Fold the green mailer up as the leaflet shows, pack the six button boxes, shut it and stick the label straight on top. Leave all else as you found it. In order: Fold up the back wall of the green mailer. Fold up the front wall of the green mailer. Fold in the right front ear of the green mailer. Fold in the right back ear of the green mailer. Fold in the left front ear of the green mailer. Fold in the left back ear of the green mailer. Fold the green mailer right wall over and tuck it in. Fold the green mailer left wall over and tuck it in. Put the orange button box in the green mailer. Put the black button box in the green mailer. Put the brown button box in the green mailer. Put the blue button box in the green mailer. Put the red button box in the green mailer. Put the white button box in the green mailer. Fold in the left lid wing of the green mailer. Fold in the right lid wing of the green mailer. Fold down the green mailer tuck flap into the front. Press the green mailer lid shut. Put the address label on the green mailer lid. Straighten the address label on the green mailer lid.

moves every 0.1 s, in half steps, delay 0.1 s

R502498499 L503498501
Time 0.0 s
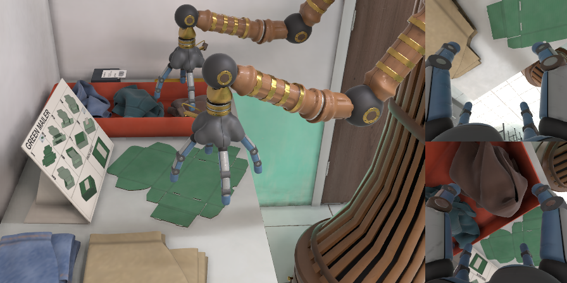C533 R483708661500600500520500402196t500390679i609500679m500609679r391500679e583655688 L509691512500600500480500598195t500610679i610500679m500390679r390500679e604655539

hold
R502496499501502502500
R500494496501506502500
R497490492501508502500
R495488492500512504500e493498485
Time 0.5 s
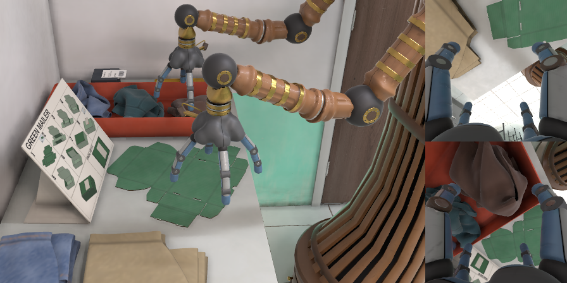C533 R483708660500600500517500402196t500390679i609500679m500609679r391500679e582655688 L509691512500600500480500598195t500610679i610500679m500390679r390500679e604655539

R492486488502516506500e496502479
R492482484503518508500e493500478
R490478485503520508500e493500478
R490478485503524508500e492500477
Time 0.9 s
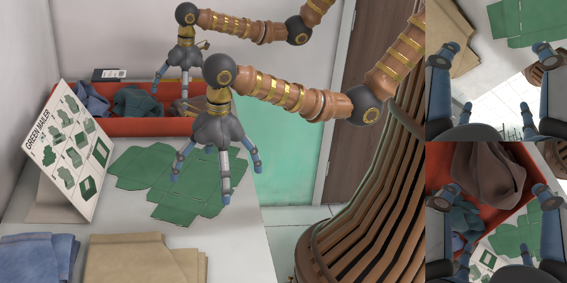C533 R480704658495600502504502400196t500390679i609500679m500609679r391500679e582656684 L509691512500600500480500598195t500610679i610500679m500390679r390500679e604655539

R491478482503528508500e494500473
R491476482502530511500e496500472 L502498499
R491476482502532511500e499502469
R493476485500536512500e500502467
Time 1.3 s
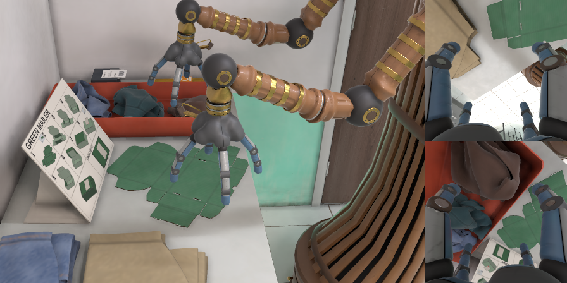C533 R477700654490599505484503401196t500390679i609500679m500609679r391500679e582656679 L509691512500600500480500598195t500610679i610500679m500390679r390500679e604655539

R495474484500538512500e502502466
R497474488501538513500e502502466
R501478490500540512500e504504466
R502478492500542512500e504504466
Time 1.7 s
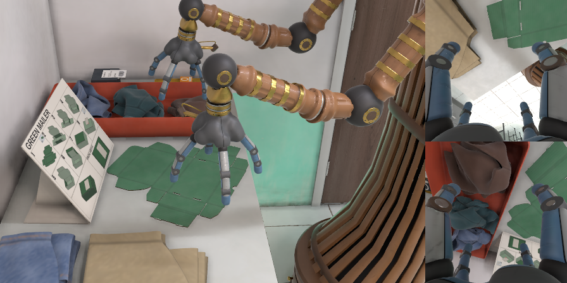C533 R475694651482598509453500412196t500390679i609500679m500609679r391500679e584657671 L509691512500600500480500598195t500610679i610500679m500390679r390500679e604655539

R504478495500542512500e507502467
R508480497501542513500e510502467
R510482501501544513500e511504469
R512484504499544513500e512504471
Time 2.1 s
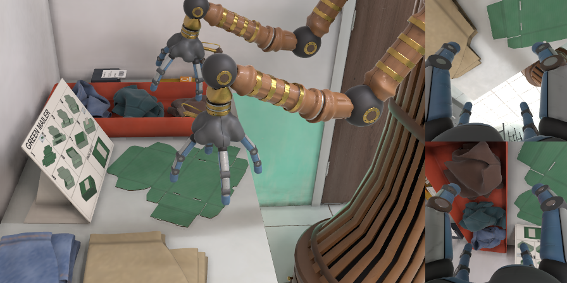C533 R476690650477596516426494433196t500390679i609500679m500609679r391500679e587659664 L509691512500600500480500598195t500610679i610500679m500390679r390500679e604655539

R513486506499542513500e510504472
R516488506500540512500e512504474
R518488510500538512500e513502475
R518490513500538512500e512502478
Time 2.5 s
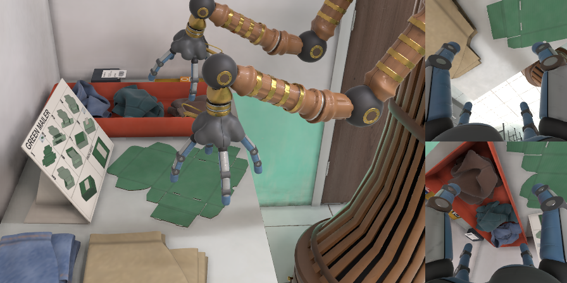C533 R478687652475594522411486457196t500390679i609500679m500609679r391500679e591660658 L509691512500600500480500598195t500610679i610500679m500390679r390500679e604655539

R519490514500536512500e511502481
R519492514502534511500e510502482
R518492513501532509500e508500483
R518494513501528509500e507502486
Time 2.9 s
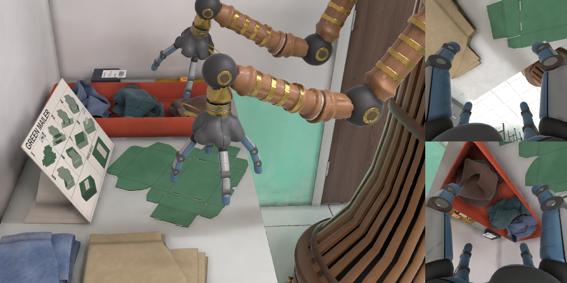C533 R482685655474592530404477487196t500390679i609500679m500609679r391500679e595662654 L509691512500600500480500598195t500610679i610500679m500390679r390500679e604655539

R516494514501524509500e509502487
R516494514502522506500e507500488
R512494511502518506500e503498491
R510496508502514506500e503500493
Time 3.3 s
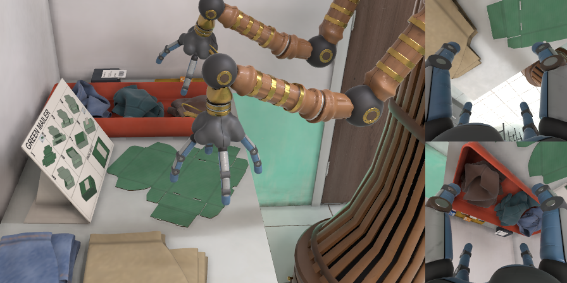C533 R485684658474590535405471505196t500390679i609500679m500609679r391500679e598662652 L509691512500600500480500598195t500610679i610500679m500390679r390500679e604655539

R509496506500510504500e500500493
R506498506501506502500
R505498504
R503498501500502500500
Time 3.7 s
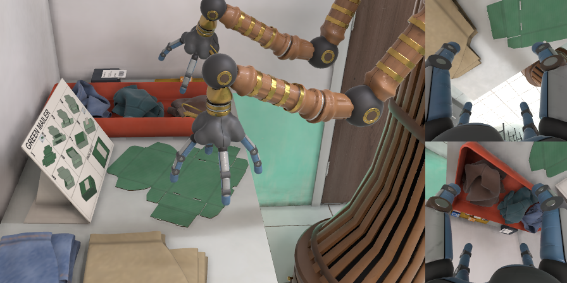C533 R487684660474589537406468511196t500390679i609500679m500609679r391500679e599663651 L509691512500600500480500598195t500610679i610500679m500390679r390500679e604655539

hold
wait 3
R504498502
hold
hold
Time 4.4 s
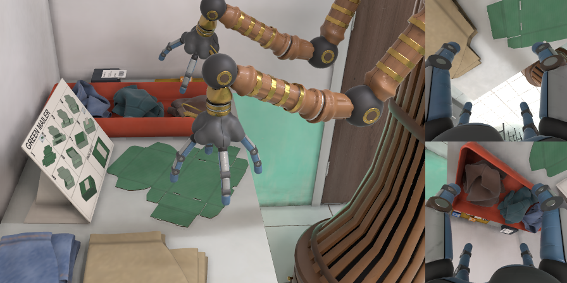C533 R487684660474589537406468512196t500390679i609500679m500609679r391500679e599663651 L509691512500600500480500598195t500610679i610500679m500390679r390500679e604655539

hold
R503494501 L503494501
R503482501e496482498 L503482501e494480499
R501468502e496466498 L503468501e494464499
R503462501e496460498 L503462501e496458498
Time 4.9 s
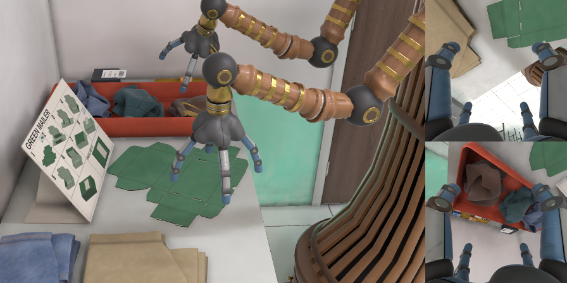C533 R487682660474589537406468512196t500390679i609500679m500609679r391500679e599661651 L509689512500600500480500598195t500610679i610500679m500390679r390500679e604653539

R503470501e496468498 L503472501e496468498
R503484501e496482498 L501486502e496482500
L501496502
R501500502
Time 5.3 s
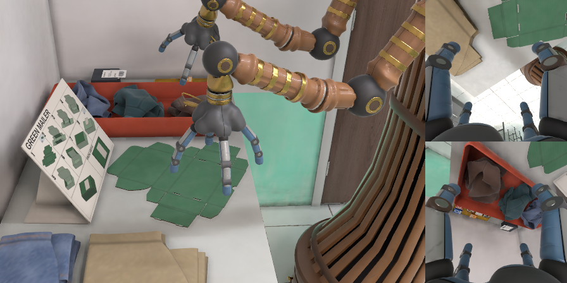C533 R487676660474589537406468512196t500390679i609500679m500609679r391500679e599655651 L509683512500600500480500598195t500610679i610500679m500390679r390500679e604647539

hold
hold
hold
B501506498
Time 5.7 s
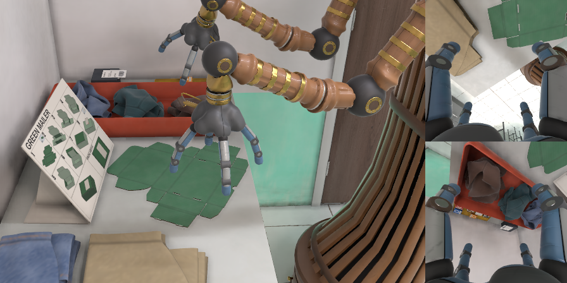C533 R487676660474589537406468512196t500390679i609500679m500609679r391500679e599655651 L509683512500600500480500598195t500610679i610500679m500390679r390500679e604647539

B502519493
B503532488
B503542485
B504550482
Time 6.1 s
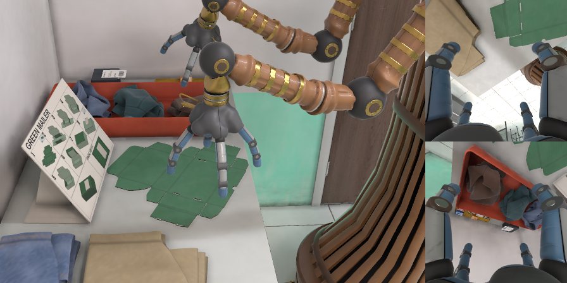C533 R489676656476589538406468514196t500390679i609500679m500609679r391500679e601655645 L507683507500600499483501599195t500610679i610500679m500390679r390500679e603647533

B505554481
B505553481
B505548482
B504539485
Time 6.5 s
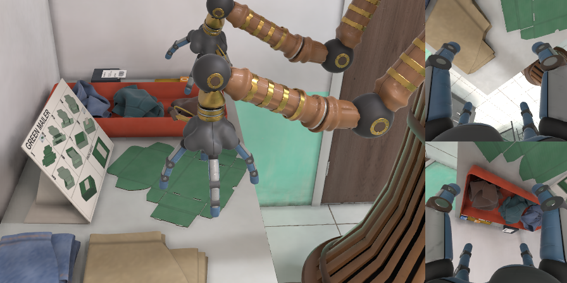C533 R494676641478589540407468520196t500390679i609500679m500609679r391500679e605655625 L503684491500600500489500599195t500610679i610500679m500390679r390500679e601647514

B502528489
B501515494
hold
hold
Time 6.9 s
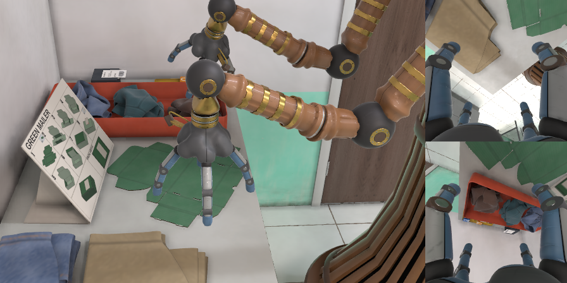C533 R496676635479589540408468522196t500390679i609500679m500609679r391500679e607655614 L501684486500600500491500600195t500610679i610500679m500390679r390500679e599647503

hold
hold
hold
hold
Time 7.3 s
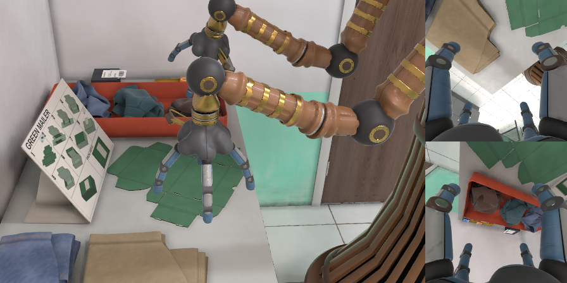C533 R496676637479589540408468522196t500390679i609500679m500609679r391500679e607655615 L501683487500600500491500600195t500610679i610500679m500390679r390500679e599647503

hold
hold
hold
Rt500501500
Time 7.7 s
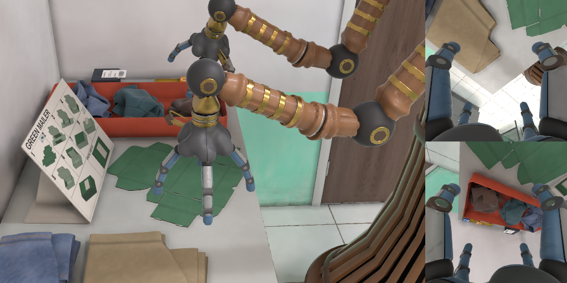C533 R496676636479589540408468522196t500390679i609500679m500609679r391500679e607655614 L501684486500600500491500600195t500610679i610500679m500390679r390500679e599647503

Rt500521508i490501504m500490504r510501504
Rt500560512i469502511m500469511r531502511
Rt500596502i442504512m499442512r558503512
Rt500614474i431504506m499431506r569503506
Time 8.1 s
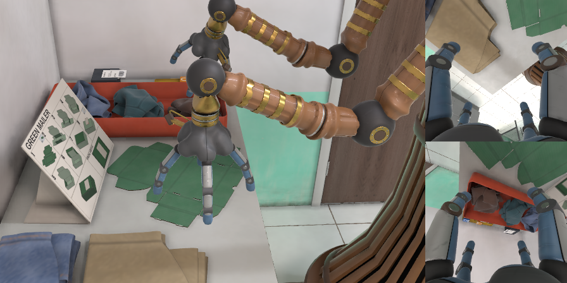C533 R496676636479589540408468522146t500428690i594501686m500594686r406501686e607655614 L501683487500600500491500600195t500610679i610500679m500390679r390500679e599647503

Rt500580471i451503501m499451502r549502502
Rt500540479
Rt500509494i497501500m500497500r503500500
Ri499500497m500494496r502499496
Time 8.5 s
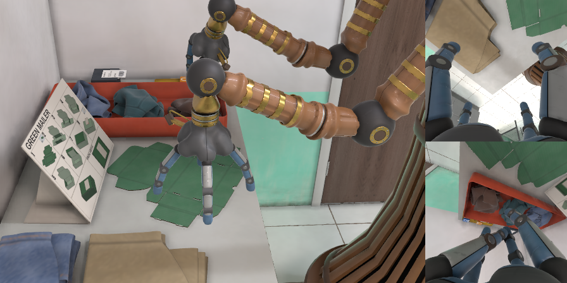C533 R496676636479589540408468522000t500523665i537505690m499538691r462504691e607655614 L501683487500600500491500600195t500610679i610500679m500390679r390500679e599647503

Rt500487509i493498483m500492483r507498483
Rt500486510i493496459m501489459r509497459
Rt500479513i497496449m501502448r499497449
Rt500486509i507497460m501504456r496498458
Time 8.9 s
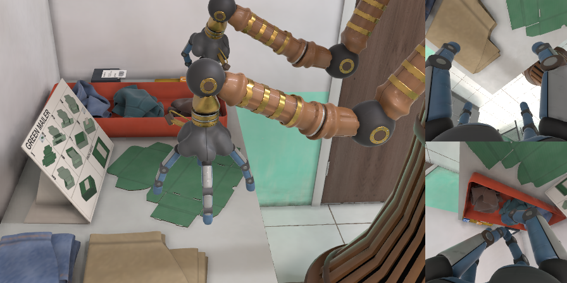C533 R496676636479589540408468522000t500521666i525502663m499533671r476501663e607655614 L501683487500600500491500600195t500610679i610500679m500390679r390500679e599647503

Ri508499484m500504477r491499483
Rt500494503i506499497m500505493r494500497
Ri503500497m500502497r495500498
R502498499499496498500m500501497 L499498506501502502500t500497500i497500500m500503500r503500500
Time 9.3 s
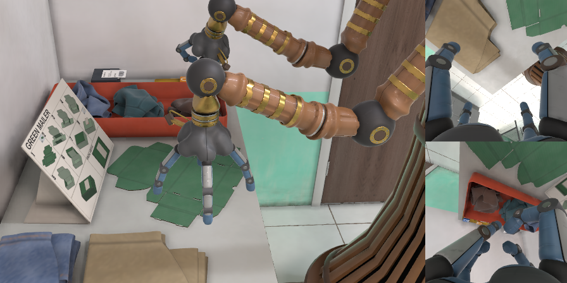C533 R496676636479589540408468522009t500505677i532500636m500533635r468500635e607655614 L501683487500600500491500600195t500610679i610500679m500390679r390500679e599647503

R501496497498480489500i501500497r499500497 L482496528502518506500t500492500i491500500m500509500r509500500
R500496496497460481500 L464496554502534511500t500488500i488500500m500512500r512500500
R498498497495452477500 L458496567501540513500t500490500i489500500m500511500r511500500
R499500498495452477500 L456498569500540514500t500492500i489500500m500511500r511500500
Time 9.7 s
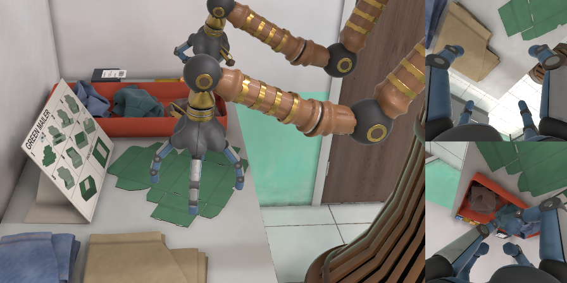C533 R496676635480592534402478503015t500500679i534500632m500534632r466500632e605655615 L495683495495600502509499600179t500600679i599500679m500401679r401500679e597647504

R500502496494452480500 L456502569500542514500t500495500i489500500m500511500r511500500
R498506494494450480500 L457504566500542514500t500495500i489500500m500511500r511500500
R498508494494450483500 L458508565499540517500t500494500i489500500m500511500r511500500
R500510496493450485500 L457512566499540517500t500493500i489500500m500511500r511500500
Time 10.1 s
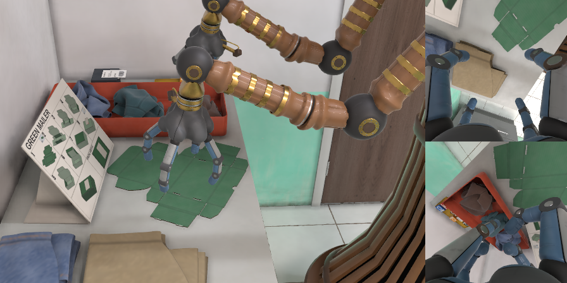C533 R495677633484596524406493465015t500500679i534500632m500534632r466500632e601653617 L484684510486599504540502592159t500592679i586500679m500414679r414500679e595645507

R500516496493450485500 L457518566497540518500t500492500i488500500m500512500r512500500
R498522494491450487500 L457524566495540518500t500491500i488500500m500512500r512500500
R498528494491448489500 L458534565495538518500t500491500i488500500m500512500r512500500
R498536494491448489500 L457542563495538518500t500491500i488500500m500512500r512500500
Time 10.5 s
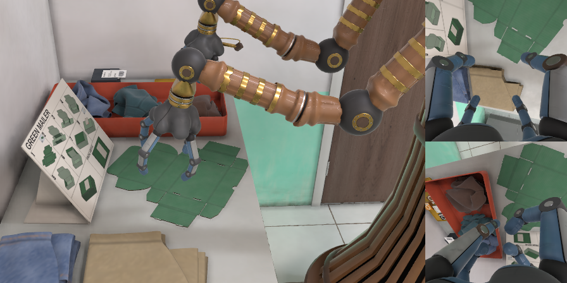C533 R494682632488598513427500432015t500500679i534500632m500534632r466500632e599653619 L473689525476597506566511575135t500582679i573500679m500427679r427500679e593644510

R500546496492448491500 L461552558495536518500t500491500i488500500m500512500r512500500
R498558494490448492500 L465560553494532516500t500491500i488500500m500512500r512500500
R500578493490450495500 L471572544494528513500t500489500i488500500m500512500r512500500
R500596493489454498500 L476578537496522512500t500488500i488500500m500512500r512500500
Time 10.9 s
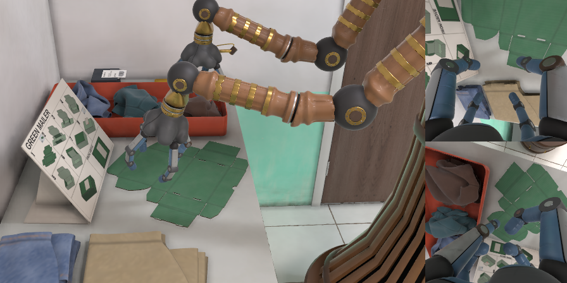C533 R493694630493600502460499408015t500500679i534500632m500534632r466500632e599653622 L464702537468594509581523554110t500571679i559500679m500441679r441500679e590642512

R500608496490462499500 L484584527498516511500t500488500i487500500m500513500r513500500
R501612497493472500500 L489586519498512508500t500488500i487500500m500513500r513500500
R502612496497482502500 L495590510499508506500t500487500i487500500m500513500r513500500
R501608497498490504500 L499588506499504506500t500487500i487500500m500513500r513500500
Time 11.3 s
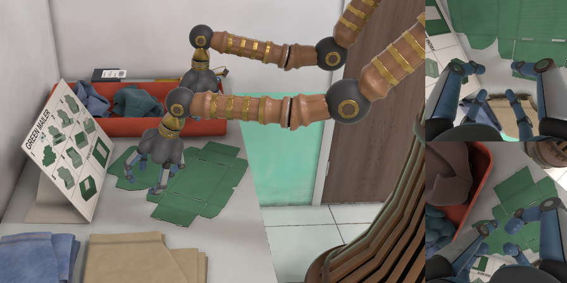C533 R493716629496600494484493401015t500500679i534500632m500534632r466500632e601654625 L460719543464593510585528544084t500557679i546500679m500454679r454500679e587639515

R502588499 L502570503t500487500i487500500m500513500r513500500
R503562501 L504550500501500502500t500487500i487500500m500513500r513500500
R503530498 L505524497t500487499i487500499m500513499r513500499
R503506498501500502500 Lt500487499i486500499m500514499r514500499
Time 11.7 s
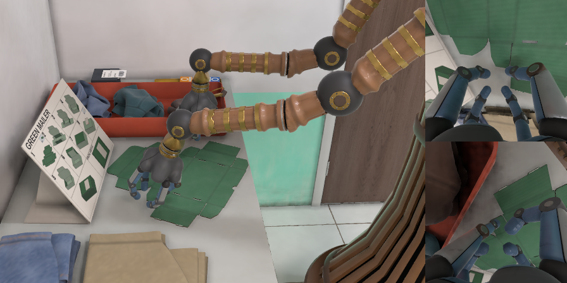C533 R493737629496600492489492401015t500500679i534500632m500534632r466500632e600654626 L459736544463592511586530542048t500539679i529500680m500471680r471500680e582635517

Lt500487499i487500499m500513499r513500499
Lt500489501i494500500m500506500r506500500
Lt500489501i495500500m500505500r505500500
Lt500491501i499500500m500501500r501500500
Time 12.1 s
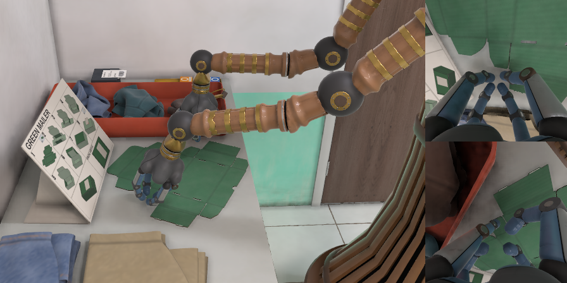C533 R493737629495600493489492401015t500500679i534500632m500534632r466500632e601654626 L459736544462592511586530542021t500524679i517500679m500483679r483500679e583635517

L503496498t500494496i487500494m500513494r513500494
R501498497 Lt500497500i499500500m500501500r501500500
Lt500494497i493500496m500507496r507500496
Lt500487494i485499490m500515490r515499490
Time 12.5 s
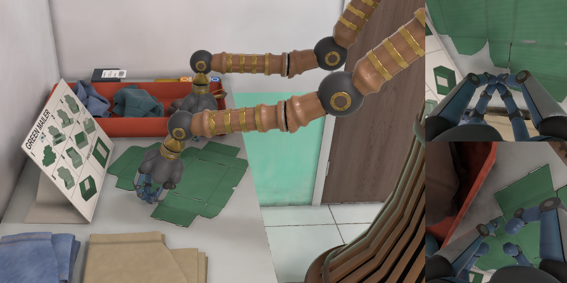C533 R493737628495600493489492401015t500500679i534500632m500534632r466500632e601654626 L459736544462592511586530542009t500516678i512501678m500488678r488501678e583635517

Lt500499500i502499501m500498501r498499501
Lt500498499i496499498m500504498r504499498
R504504502 L506502501t500501502i503500503m500498503r497500503
R510514505500502500500 L508514505500502500500t500497501i498500501m500503501r502500501
R513522506 L509524506
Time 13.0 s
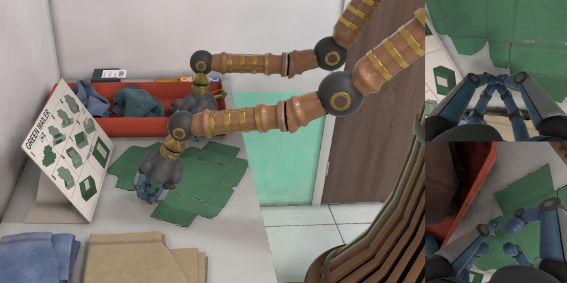C533 R493737628495600493489492401015t500500679i534500632m500534632r466500632e601654626 L459736544462592511586530542006t500513678i511500677m500488678r489500677e583635517

R510526505 L509526506t500494500i495500500m500506500r505500500
R515522497 L518518498t500493499i495500500m500507499r505500500
R525508487498502501500 L536504482501498497500i495500499m500506498r505500499
R530502476497502502500 L554504465503494493500t500487493i481501489m500521488r519501489
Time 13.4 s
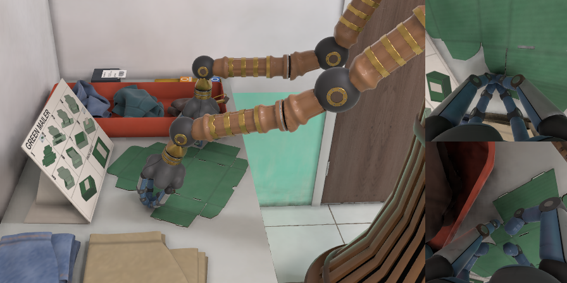C533 R495743630495600493488492401014t500501678i534500632m500534632r466500632e602654626 L461742545463592511586530541003t500510680i512499680m500488681r488499680e582634518

R528502473495500503500 L560504459503490491500t500476484i466501475m500537474r534501475
R524502470492502503500t500498501 L560504457502488489500t500469477i456501464m500546463r544501464
R520502473492502503500 L558502458501486490500r543501465
R520502473492502503500t500497501 L561502458501486490500i458501465
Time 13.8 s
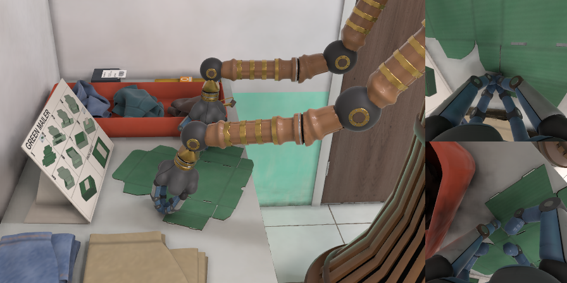C533 R501743624493599489487488402013t500501678i534500632m500534632r466500632e609657626 L473742538467594511585524547000t500508679i510499680m500490680r490499680e595645514

R522502472491502501500 L562500460502488489500
R523502469493500500500 L561500458501488487500
R523500469493500500500 L558502458500486488500
R523502469493498500500 L561500461499486491500
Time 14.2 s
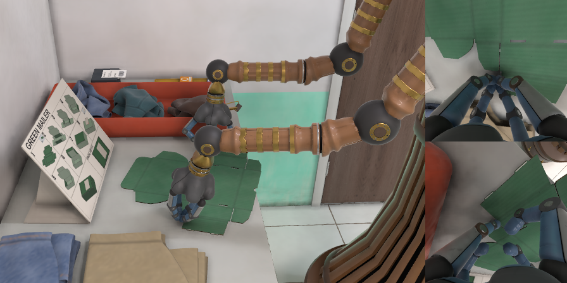C533 R505743618492598484486483402014t500501678i534500632m500534632r466500632e614659626 L486742529474596509581517556000t500508679i509499679m500490680r491499679e606651510

R523502469496492500500 L563500462500488496500
R522502467497488499500 L565500461499486498500
R521502465500486500500 L565500461500486500500
R522502464500486500500 L564500463500486500500
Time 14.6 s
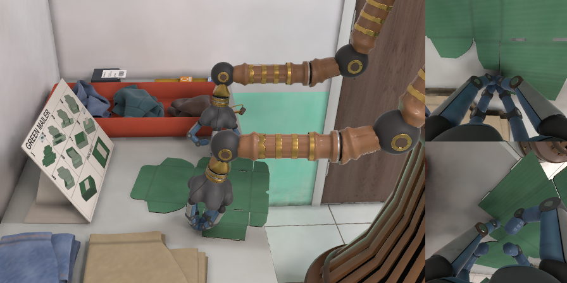C533 R509743611492598480491480403014t500500678i534500632m500534632r466500632e618660626 L499742520476597506576514564000t500508679i509499679m500490680r491499679e619657509

R524500463499486498500t500499501 L564502463499486498500
R522502464499486498500 L564500463499486498500
R522502464500488500500t500498502 L564500463500486500500
R520500468500488500500 L557500471500488500500
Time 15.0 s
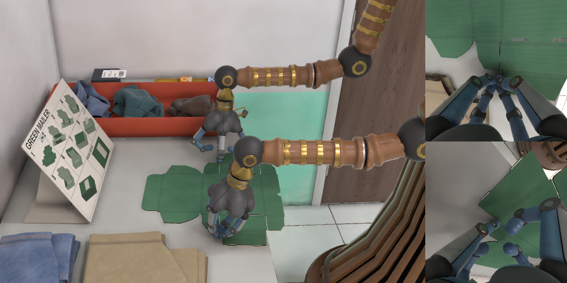C533 R513743604495598480501480402014t500501678i534500632m500534632r466500632e621660625 L513742512476597504569514571000t500508679i509499679m500490680r491499679e634661508

R517500475500490500500 L545500478499492498500
R512504485500494500500t500496502 L529500486499494498500
R507504493t500498501 L513500494t500473480i461501469m500541467r539501469
Rt500495502 L503500498t500477484i466501475m500535474r533501475
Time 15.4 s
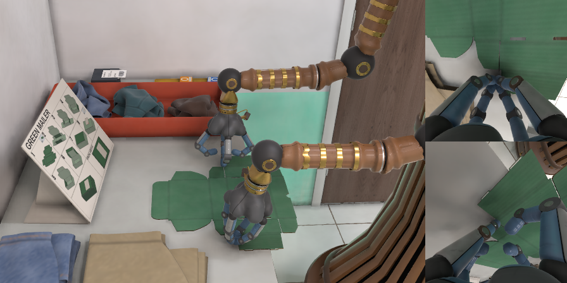C533 R516743599496598480508480402014t500501679i534500632m500534632r466500632e622661625 L523742507475597502564514576000t500508679i509499679m500490680r491499679e644663508

Rt500497501 Lt500478485i468501477m500534475r532501477
Lt500477484i466501475m500535474r534501475
Lt500473481i461501470m500541468r539501470
Lt500470478i458501465m500544463r542501465
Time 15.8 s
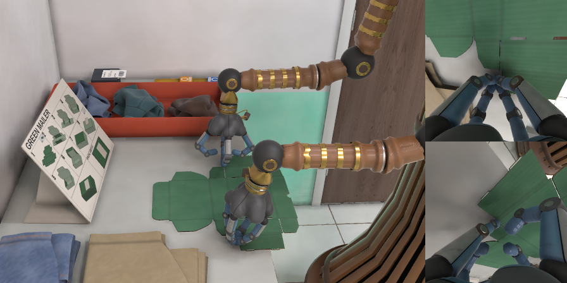C533 R517743599496598480508480402015t500500679i534500632m500534632r466500632e622661625 L523742507476597502563514576000t500508679i510499680m500490680r491499679e644663509

hold
Lm500544464
hold
R485492498493504500500 L514484515502502506500
R452474500484510501500 L535456539502508518500
R426466503478514502500t500499500 L554448563501512528500e609502499
R415476505472518501500t500502499e420476490 L569460577503512534500
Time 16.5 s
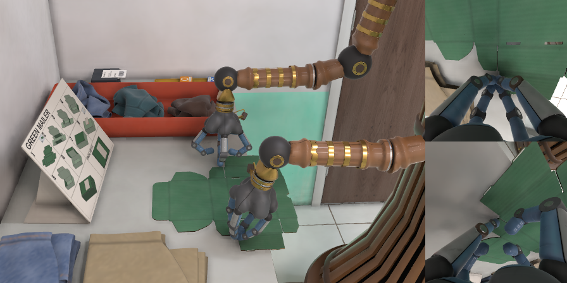C533 R511741598495597474504474403017t500498680i534500632m500534632r466500632e619660624 L526738511470595503564518575000t500508679i509499679m500490680r491499679e652663509

R410492503469518501500 L577476586502514537500
R407504500471518502500 L580486584502512537500
R418514502477516501500 L579494582500512538500
R443522501484510501500 L581502581500512538500
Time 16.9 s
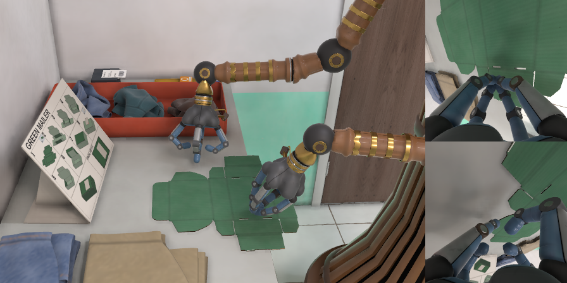C533 R491738598490589455492454412015t500500679i534500632m500534632r466500632e600653623 L541731529448585508565533569000t500508679i509499679m500490680r491499679e680661507

R469518501491506501500 L584508579500512538500
R491508501 L588516574499510536500
R502500499 L580522562499508529500
L565526542500506519500
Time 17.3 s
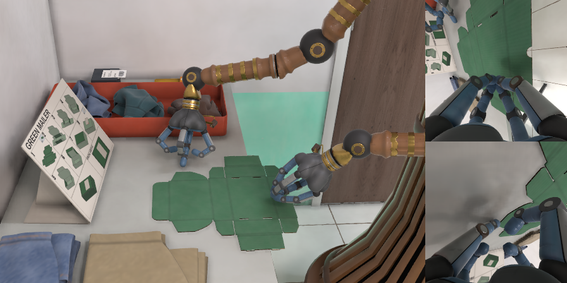C533 R482742598489584448487446417015t500500679i534500632m500534632r466500632e588647624 L557733546428568512559551563000t500508679i509499679m500490680r491499679e704653509

L540528522
L517528508500502504500
L504528502
L502528499
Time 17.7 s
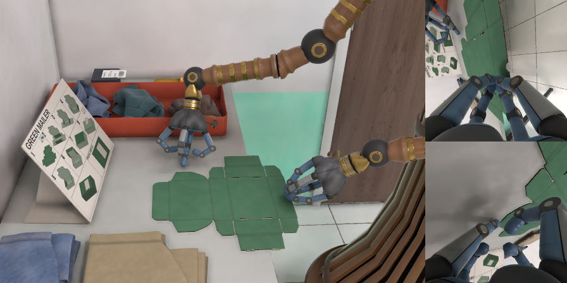C533 R482742598488585448487447416015t500500679i534500632m500534632r466500632e589647624 L567738552422562514556556561000t500508679i509499679m500490680r491499679e711649515

L503524498
L504516500
R504498488 L503510501t500475483i464501473m500537472r536501473
R505498471 Lr535501473
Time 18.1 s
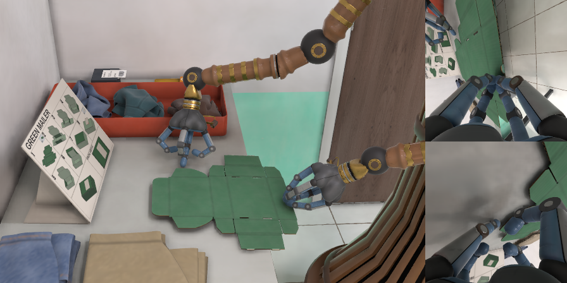C533 R482742598488585448487447416015t500500679i534500632m500534632r466500632e589648624 L567744552422561514555556561000t500508679i509499679m500490680r491499679e709650517

R504498457 Lt500473481i461501470m500540468r539501470
R506498454 Lt500470478i458501465m500544464r542501465
R505498463 L492482498
L475454497
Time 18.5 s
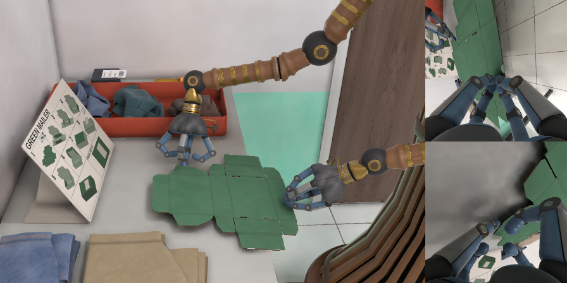C533 R483742589488585448487447416015t500500679i534500632m500534632r466500632e590648622 L567744552422561514556556561000t500508679i510499680m500490680r491499680e709650517

L452446495
L433460495
L420482494
L417502494
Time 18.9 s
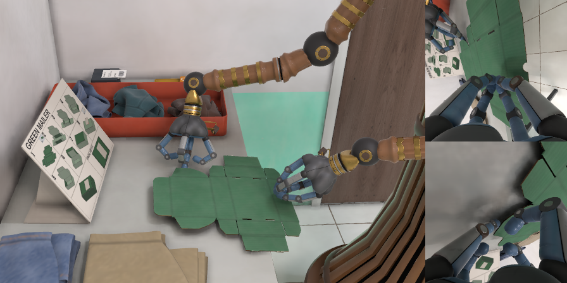C533 R483742587488585448487447416015t500500679i534500632m500534632r466500632e590648621 L556735552422561514556556561000t500508679i509499680m500490680r491499679e703653512

R502498499 L432514494
L455520496
L476522499
L492520498
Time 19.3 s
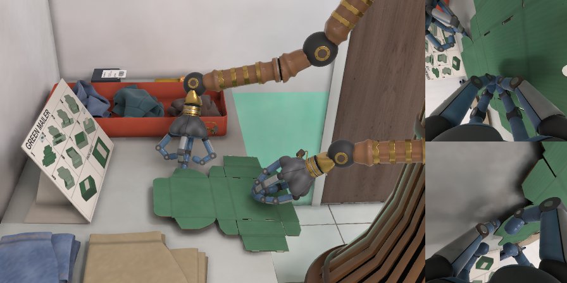C533 R483742587488585448487447416015t500500679i534500632m500534632r466500632e590648621 L541738550422561514556556561000t500508679i509499680m500490680r491499679e690658512

L502518499
L504518500
R503492501499498498500 L502512499
R503478501496496498500
